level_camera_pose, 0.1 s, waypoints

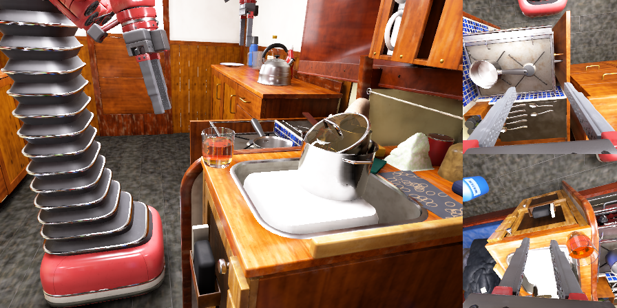R -131 137 559, 25 97 -7, 10 5 99, 33. L 54 29 1211, 0 100 0, -25 0 97, 80. Camera 1131, 2 39 92, 100 -5 0
R467534390525597493510505599033 L514507553500600500475500597080

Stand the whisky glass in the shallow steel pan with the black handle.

R485542410539591486530502595026
